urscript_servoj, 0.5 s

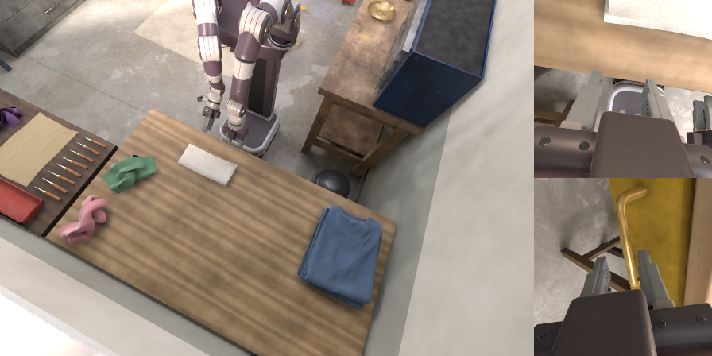R joints -34 89 10 97 27 -58 -80, 436 -39 731, 69 0 -73, 73 1 69, 34. L joints 1 50 16 89 0 16 -1, 521 196 903, 14 0 -99, 0 -100 0, 47. Torso joints 798. Base. Camera 984 506 1884, -35 -10 -93, -44 90 7
servoj([-0.5925, 1.5606, 0.1666, 1.7012, 0.4693, -1.0066, -1.3916]) # right
rq_move(162) # right
servoj([0.0141, 0.8756, 0.2750, 1.5572, 0.0034, 0.2864, -0.0198]) # left
rq_move(127) # left
set_torso([0.798])
set_base([0.000, 0.000, 0.0000])

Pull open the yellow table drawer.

servoj([-0.5425, 1.6613, 0.1143, 1.5388, 0.4633, -0.9081, -1.4667]) # right
servoj([0.0147, 0.8757, 0.2751, 1.5571, 0.0038, 0.2862, -0.0211]) # left
set_base([0.000, 0.000, 0.0001])
